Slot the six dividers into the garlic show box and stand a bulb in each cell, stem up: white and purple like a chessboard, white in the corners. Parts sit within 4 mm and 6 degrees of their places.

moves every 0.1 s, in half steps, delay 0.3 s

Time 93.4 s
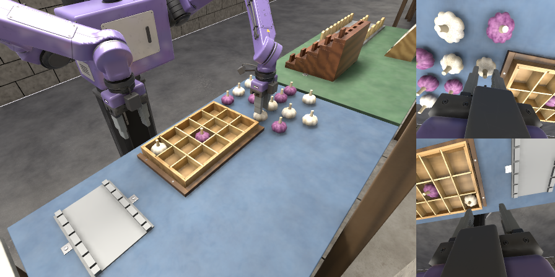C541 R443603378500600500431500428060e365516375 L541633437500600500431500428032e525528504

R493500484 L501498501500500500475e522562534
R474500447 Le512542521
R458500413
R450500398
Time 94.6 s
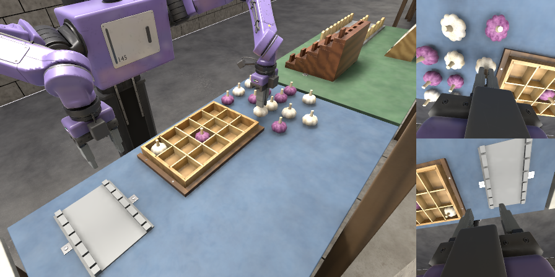C541 R430603351500600500431500428060e352526372 L540625436500600500431500428009e533543515

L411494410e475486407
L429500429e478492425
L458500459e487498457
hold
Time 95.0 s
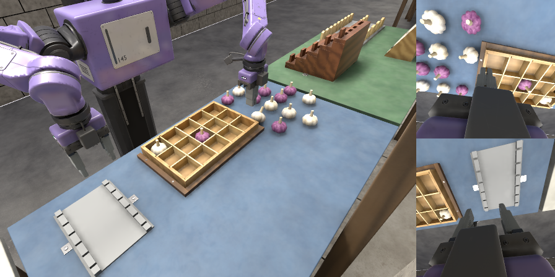C541 R427603346500600500431500428060e350528372 L527617423500600500431501428003e530537505

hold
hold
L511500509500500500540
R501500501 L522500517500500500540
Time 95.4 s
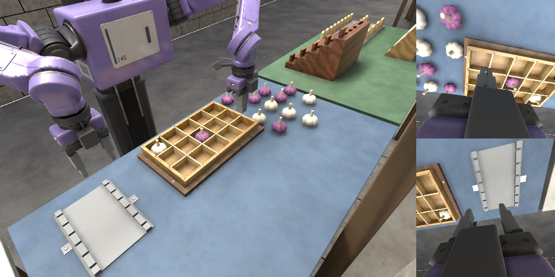C541 R427603346500600500431500428060e350528372 L520617416500600500431500428003e527536496

L536500532500500500540
L549500542500500500524
R501498501 L561502552e517512556
L568506557
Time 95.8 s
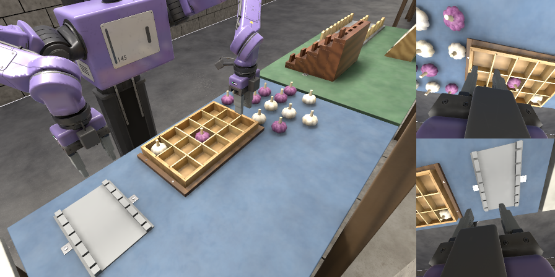C541 R428603346500600500431500428060e350528372 L522617418500600500431500428043e527537497

L561518552500500500500
L549526542
L529528525
L515524513
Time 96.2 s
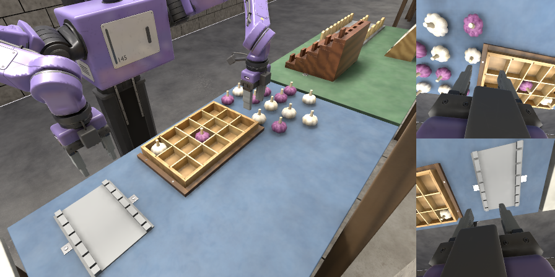C541 R428603347500600500431500428060e350528372 L533618427500600500431500428060e530538506

L506516503
hold
R500500500
hold
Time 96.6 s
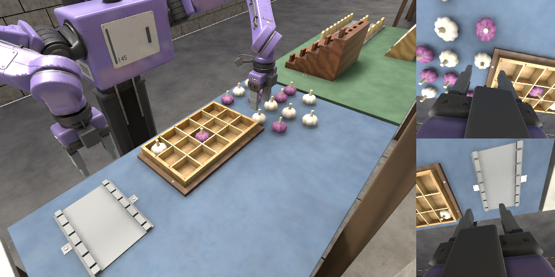C541 R428603347500600500431500428060e350528372 L538622431500600500431500428060e532541511

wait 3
L503508509500500500472
L507520516
L507538516e508524512
L505548509e507524502
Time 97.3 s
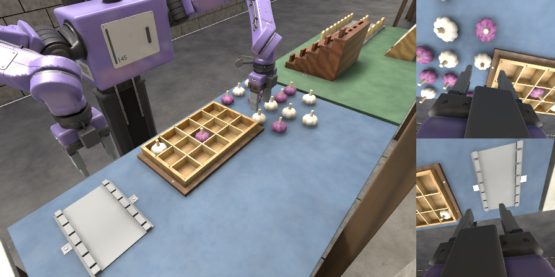C541 R428603347500600500431500428060e350527372 L538623431500600500431500428060e532541510

L503544503e506522494
L501530501
L500516500
hold
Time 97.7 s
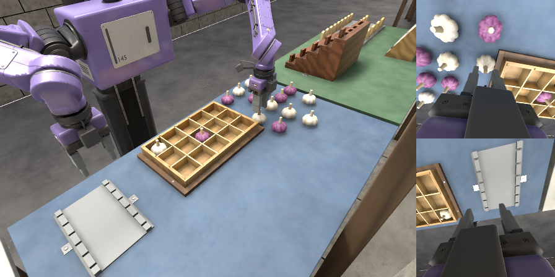C541 R428603347500600500431500428060e350527372 L539629433500600500431500428032e533544512

hold
hold
L500500500500500500475
hold
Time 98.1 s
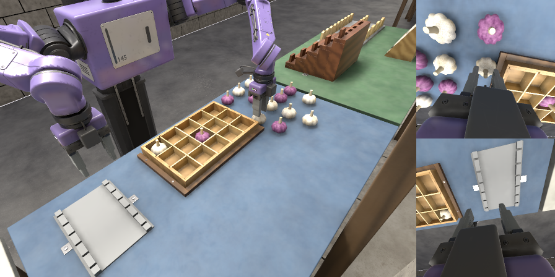C541 R428603347500600500431500428060e350527372 L539632433500600500431500428032e533546511

hold
hold
hold
L500500500500500500497
L500490500
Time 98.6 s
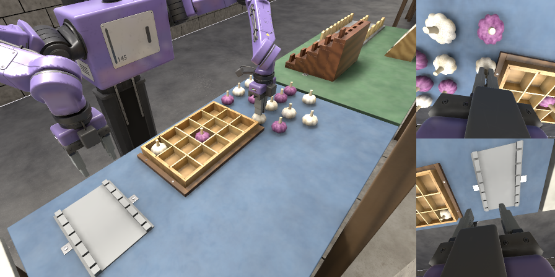C541 R428603347500600500431500428060e350527372 L539632433500600500431500428008e533546511

L500476500
L492450494
L478424480
L454420458e486464474
L431438433e481470446
L414466416e478480422
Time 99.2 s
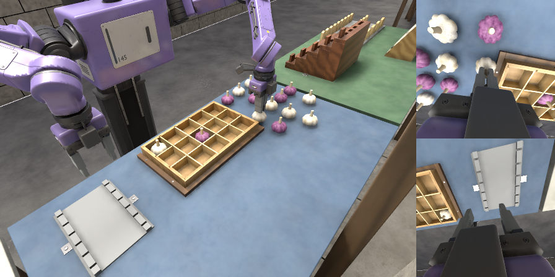C541 R428603347500600500431500428060e350527372 L539629433500600500431500428008e533544511

L407486409e471484406
L404496406e465490403
L403500407e460496403
L403500407e454502403
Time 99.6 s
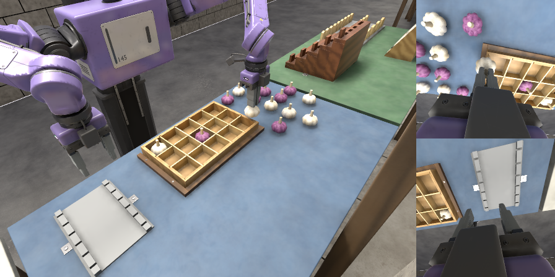C541 R428603347500600500431500428060e350527372 L529617423500600500431500428008e530538503

L403500407e447506404
L403500407e440510405
L402500406e434516408
L403498404e426518411
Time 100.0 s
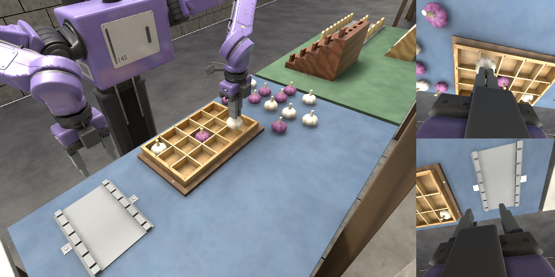C541 R428603347500600500431500428060e350527372 L512617407500600500431500427008e523537486

L404500406e419526412
L409504410e414532419
L414510416e414542427
L428520430
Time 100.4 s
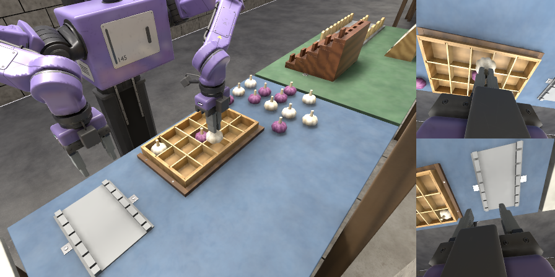C541 R428603347500600500431500428060e350527372 L495617390500600501431501427008e511539469

L447534448
L468546467
L486556483
L497554494
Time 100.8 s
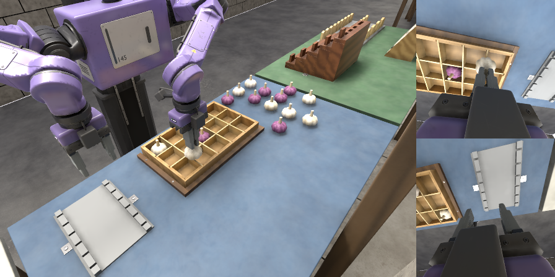C541 R428603346500600500431500428060e350527372 L479618375500600501431501428008e496546455

L503544500
L501528501
L501514501
L500504500500500500524
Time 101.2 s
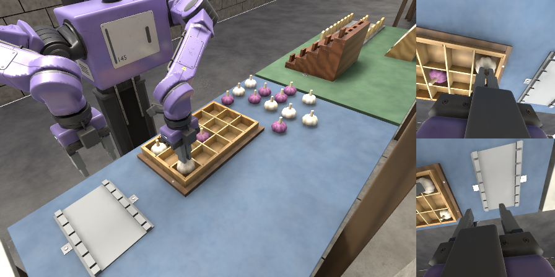C541 R428603347500600500431500428060e350527372 L475627371500600500431500427008e489553451

hold
hold
hold
hold
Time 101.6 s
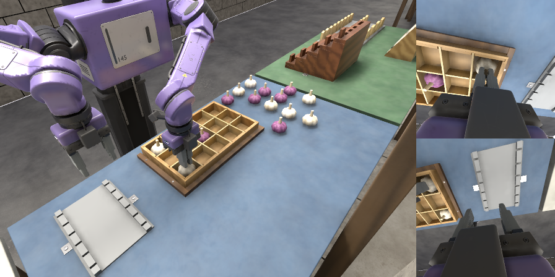C541 R428603347500600500431500428060e350527372 L475631371500600500431500428008e489554451

hold
L501486501
L507470504
L531456518e536468523
L560452537e563458540
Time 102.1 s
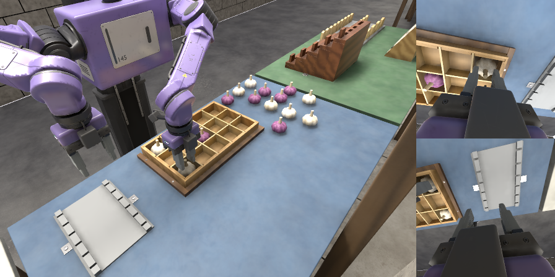C541 R428603347500600500431500428060e350527372 L475631371500600500431500428032e489554451

L588464554e581458553
L605480563e584464561
L609492567e582476565
L612498568e576484568
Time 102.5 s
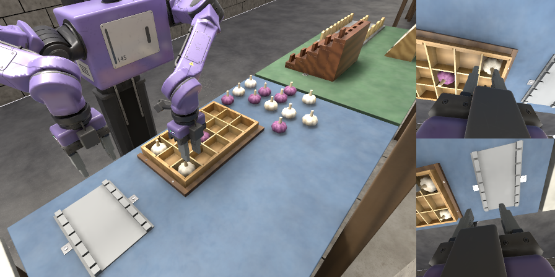C541 R428603346500600500431500428060e350527372 L481624375500600500431500427032e495550454

L610500569e571488571
L610502569e564494569
L612500568500500500500
L612500568
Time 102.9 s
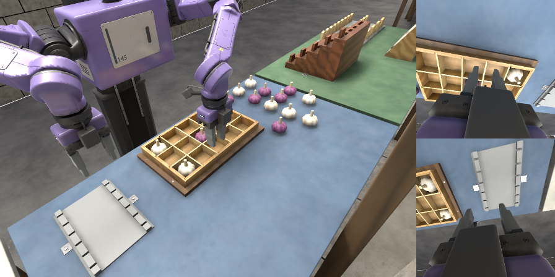C541 R428603347500600500431500428060e350527372 L501622386500600500431500428032e509544465

L612500568e547502569
L610500569e541504566
L610500569e537508562
L609500568e533512560
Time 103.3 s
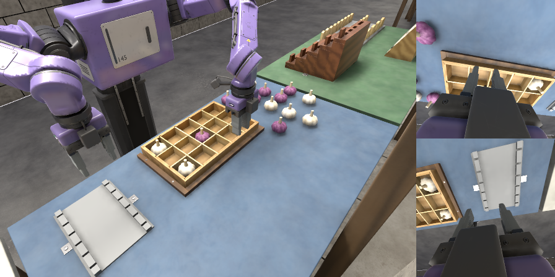C541 R428603347500600500431500428060e350527372 L520622398500600499431499428032e520543478

L605502563
L598506559
L581508550
L563512540
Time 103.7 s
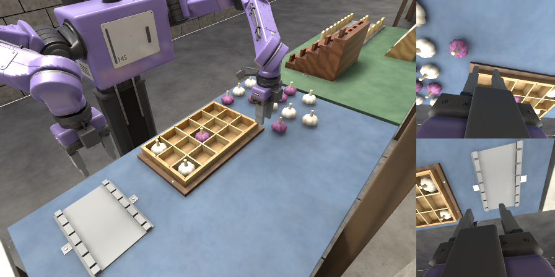C541 R428603347500600500431500428060e350527372 L540622410500600499431499428032e527544489

L542516526
L525516515
L511512506
hold
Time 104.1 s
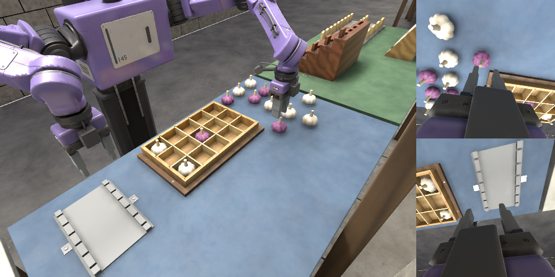C541 R428603347500600500431500428060e350527372 L554624419500600500431499428032e530546496

hold
hold
L499508499
L499516499
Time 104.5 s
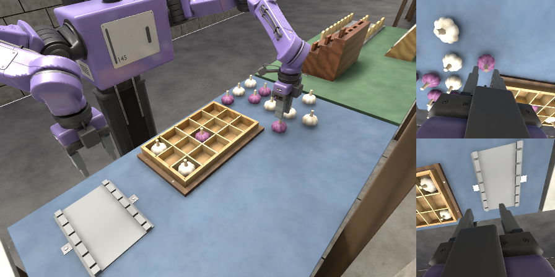C541 R428603347500600500431500428060e350527372 L556626420500600500431500428032e531548497

L497528500e503518497
L499530499
L500528500
L500520500
hold
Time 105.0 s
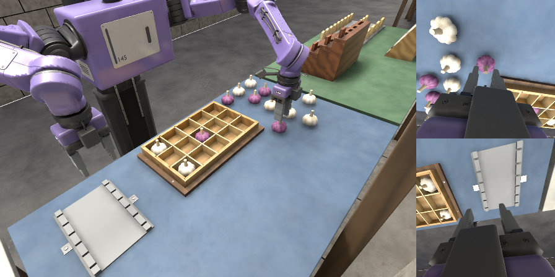C541 R428603347500600500431500428060e350527372 L556629420500600500431500428032e531549496

hold
hold
L500500500500500500475
hold
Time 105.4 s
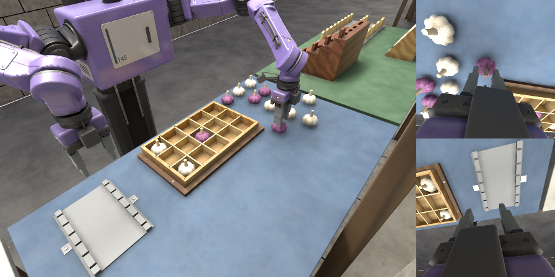C541 R428603347500600500431500428060e350527372 L556632420500600500431500428032e531551496

hold
hold
hold
L500500500500500500497
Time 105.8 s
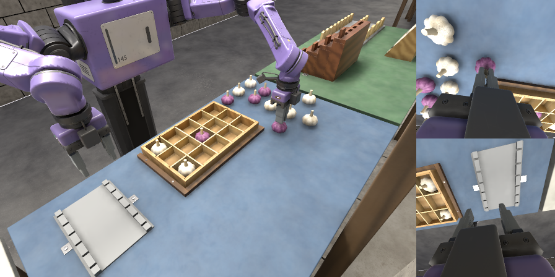C541 R428603347500600500431500428060e350527372 L556632420500600500431500428008e531551496

L500498500500500500504
L499484501
L496464498
L483436491
L462418481e492460500
L432426463e486462486
L402450450e481468468
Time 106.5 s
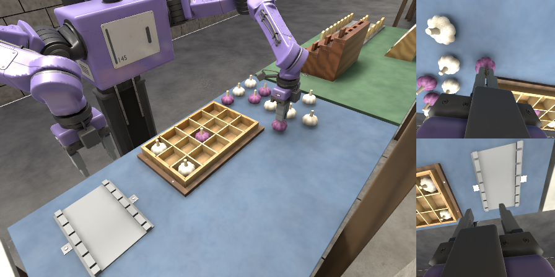C541 R428603347500600500431500428060e350527372 L555629420500600500431500428008e531550496

L388478441e476476454
L381492437e471480447
L381498437e469486441
L380498438e465488440
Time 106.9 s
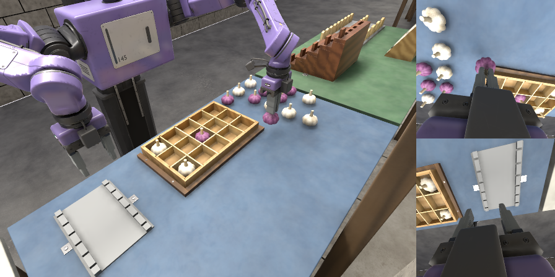C541 R428603347500600500431500428060e350527372 L543617413500600500431500428008e529543494

L380498438e459490437
L380500438e453494434
L381500437e448498431
L383502438e444500432
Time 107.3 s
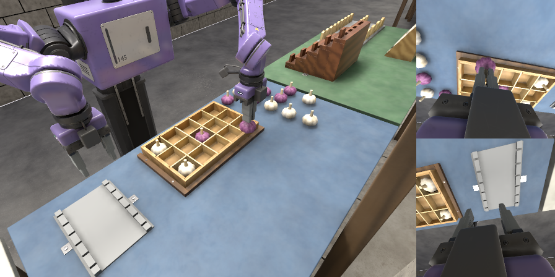C541 R428603347500600500431500428060e350527372 L522617402500600500431500428008e523540484

L390506442e443506435
L401514448e446514441
L423526460
L445540472
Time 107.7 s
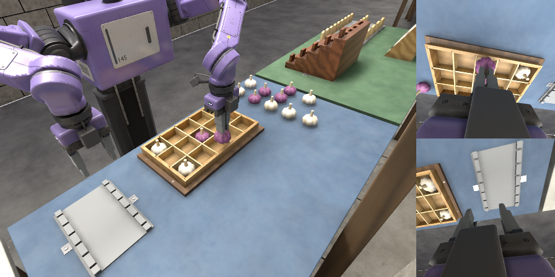C541 R428603347500600500431500428060e350527372 L501617391500600500431500428008e514539472

L471552484
L489558494
L499550499
L500536500
